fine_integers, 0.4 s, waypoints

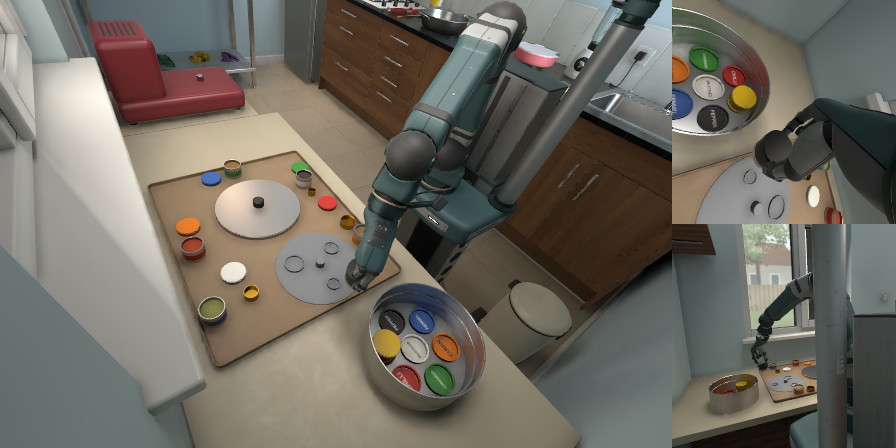R 527 207 146, -7 -24 -97, 77 61 -21, 32, tips 15 14 124, 15 79 125, 6 44 63. Base. Camera 815 434 626, -46 -53 -71, -83 54 14
52724,20698,14583,13196,27826,-3842,3248,1524,1420,12440,1496,7894,12522,623,4443,6277,0,0,0

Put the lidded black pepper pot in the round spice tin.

46671,33038,14791,7630,29112,-4436,1698,1599,2833,12205,1620,6477,12347,624,4451,6276,-9,0,6
